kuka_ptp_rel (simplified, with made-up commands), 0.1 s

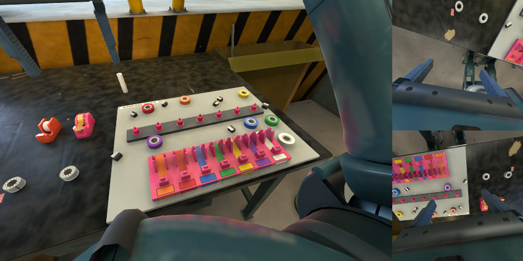R joints 135 -2 -103 64 136 -98 63, 414 58 323, 0 -1 -100, -2 100 -1, 108. L joints 11 127 20 113 -43 101 -150, 289 336 312, 0 0 -100, 0 -100 0, 110. Torso joints 263. Base. Head -22 45. Camera 105 -30 414, 66 -26 -70, -37 -93 0

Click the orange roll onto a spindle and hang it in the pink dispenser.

R: PTP_REL {A1 -0.90, A2 1.08, A3 0.20, A4 1.75, A5 -2.96, A6 0.48, A7 -5.63}
R: GRIP(67.9)
L: PTP_REL {A1 -0.08, A2 0.07, A3 0.06, A4 -0.03, A5 0.04, A6 -0.03, A7 0.01}
